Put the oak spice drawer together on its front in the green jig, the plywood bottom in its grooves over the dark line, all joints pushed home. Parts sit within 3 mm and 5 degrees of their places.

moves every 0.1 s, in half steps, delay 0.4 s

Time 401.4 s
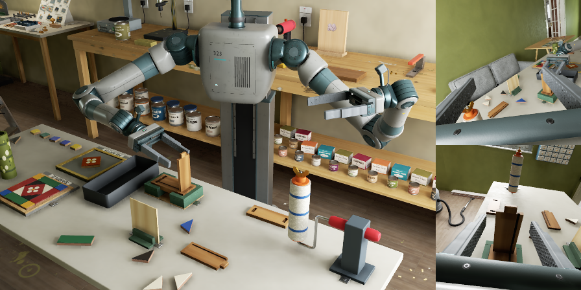C526 R462683601578528444441501419083e361668709 L566630573402507481482508598128e639683647

R501446503e503452499 L499446502e497450497
R499446502e503452499 L499448502e497448497
R501446503e503450499 L501446503e497448497
R499444502e501448498 L501444504e499446497
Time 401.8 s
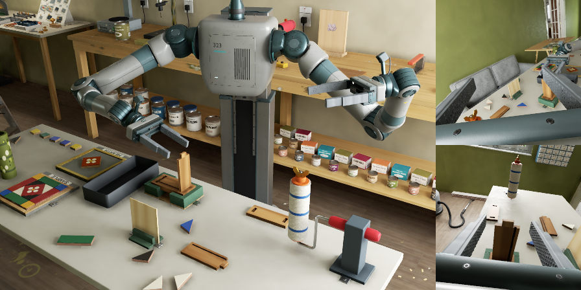C526 R462674601578528444441501419083e361659709 L566620573402507481482508598128e639674647

R499444502e501448498 L499442504e499446497
R499446504e501450498 L499446504e499448497
R499450504e503452499 L499448504e499450497
R499448502e501452498 L499448502e499450497
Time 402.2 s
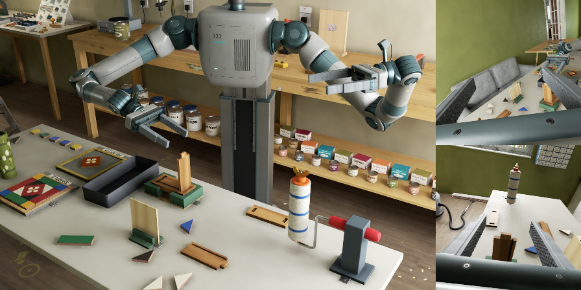C526 R462665601578528444441501419083e361650709 L566611573402507481482508598128e639665647

R499450502e503452497 L499448502e497450497
R501446503e503450497 L499448502e497448497
R501444503e503448499 L499444504e497446497
R501440503e501446498 L499442504e499444497
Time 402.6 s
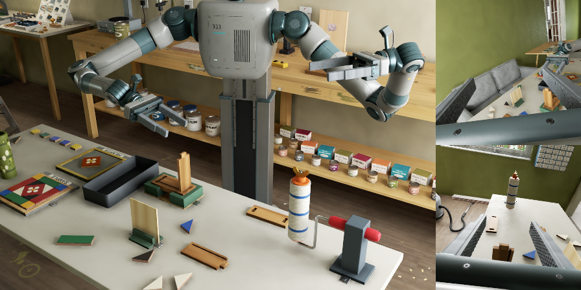C526 R462656601578528444441501419083e361641709 L566602573402507481482508598128e639656647

R499444504e501448498 L499444504e499446497
R499446504e501450498 L499446504e499448497
R499450504e503452499 L499448504e499450497
R499448502e503452497 L499446504e497448497
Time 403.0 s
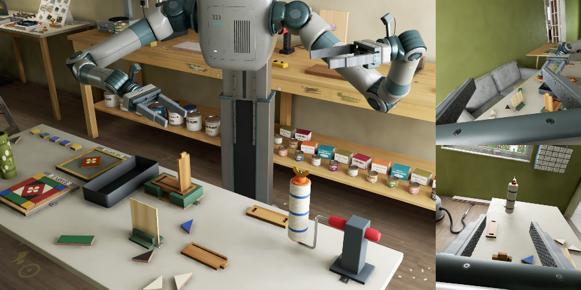C526 R462647601578528444441501419083e361632709 L566593573402507481482508598128e639647647

R499448502e503452497 L499448502e496448499
R499452502e503452499 L501452503e496452501
R501462503e504460499 L501462503e495458503
R501474503e503474499 L499474504e496472501
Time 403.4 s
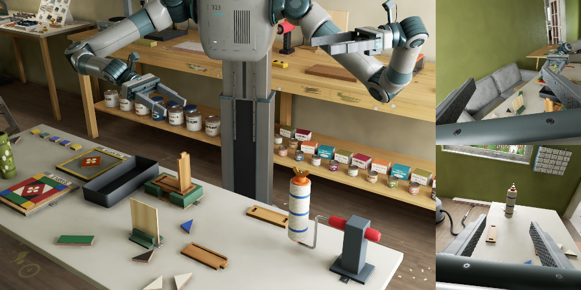C526 R462637601578528444441501419083e361622709 L566584573402507481482508598128e639638647

L499486504
hold
hold
R499496504 B500500499
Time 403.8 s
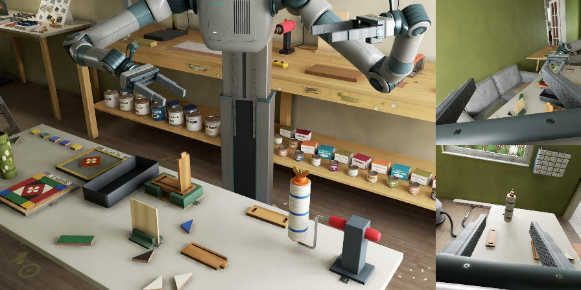C526 R462629601578528444441501419083e361614709 L566576573402507481482508598128e639629647

B502500493
B506501481
B511502467
B515503455
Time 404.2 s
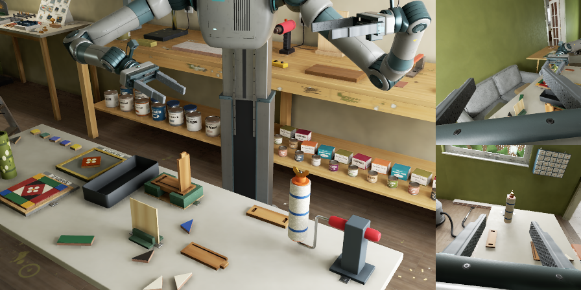C526 R462628601578528444441501419083e361612709 L566575573402507481482508598128e639628648

B518503445
B521503437
B523503430
B524503425
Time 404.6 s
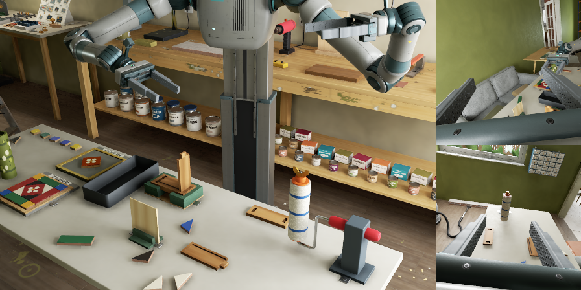C526 R455628603574528440437500422083e359612715 L558574569401507486487508599128e634628639

B525503422
B525503423
B524503426
B522503430
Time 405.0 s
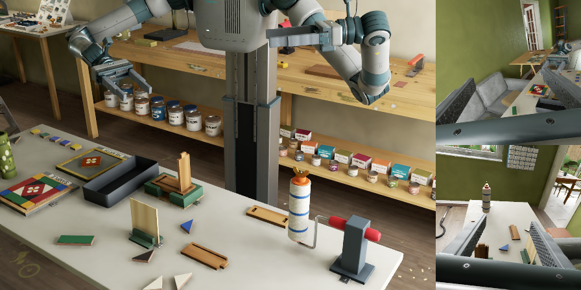C526 R429628607562529427424501435083e356612736 L524575555400507505505508600128e612628611

B520503437
R503496505499500502500 B517503446
B514502457
B510502469
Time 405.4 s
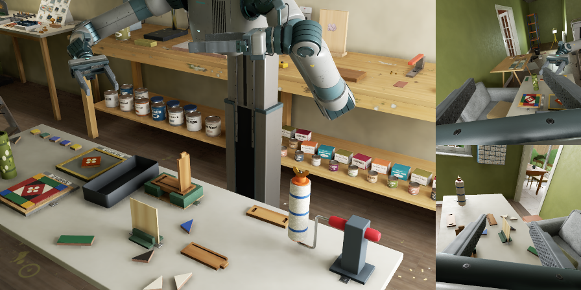C526 R398628620544528415411501454083e357612762 L479575548404507527528508596128e578628582

B506501482
R504498501
hold
hold
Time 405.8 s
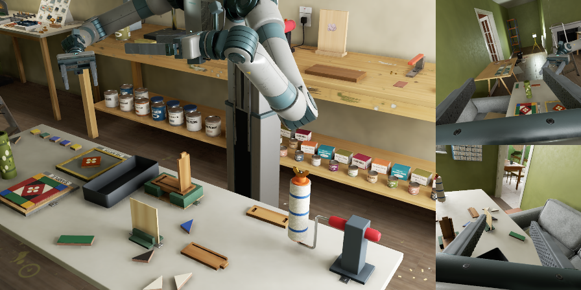C526 R379628634530529409405500469083e361612781 L447574550410507543543508590128e550628567

hold
hold
L503504499494504504463
L509512497487510508500
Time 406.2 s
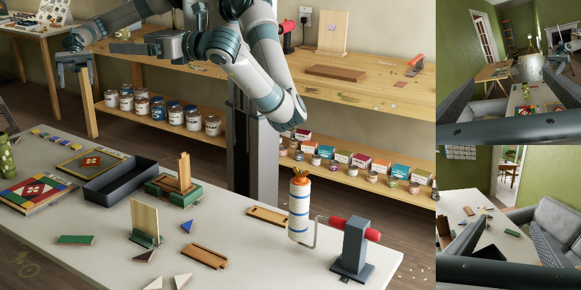C526 R376628637527529408404500472083e362612784 L441574551411507545546508588128e544628565

L520520492479518512500
L523528486472522516500
L524532485467526517500
L524536483467526519500
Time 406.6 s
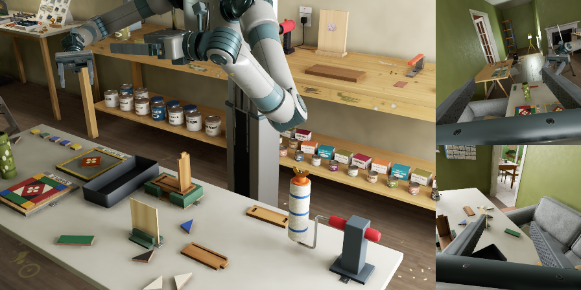C526 R376628637527529408404500472083e362612784 L441575550411507546546509588110e544628565

R501498503 L526536483467528519500
L528538486467528519500
L528540486465528518500e481470479
L528542486464528520500e502458475
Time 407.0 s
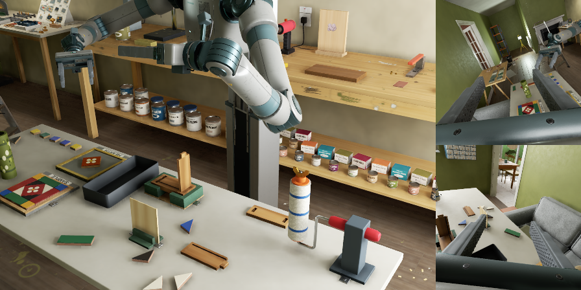C526 R376628637527529408404500472083e362612784 L444579548417507555555526580091e540628564

L528544484464528520500e513448473
L529544482465526518500e515444473
L529546482465526518500e512442475
L528550484465526518500e503446476
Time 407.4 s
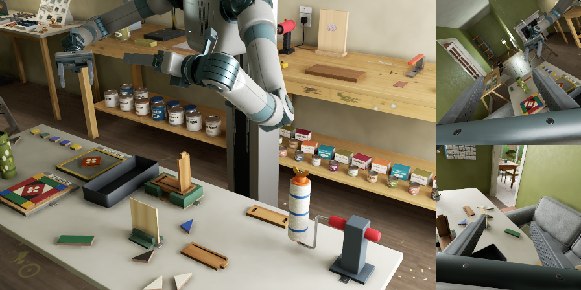C526 R376628637527529408404500472083e362612784 L449586545426510567562547562091e535625562

L530552484466528521500e498448479
L530552484464526520500e494454479
L530554484465526518500e494450479
L530554484465526518500e501440477
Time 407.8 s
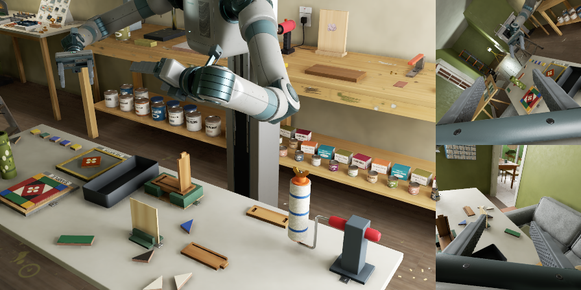C526 R376628637527529408404500472083e362612784 L453594541436517575564565540091e538616557

L530558484465528518500e503430478
L531560483464528520500e501426477
L531562483464526520500e498436480
L533564483464526520500e496448486
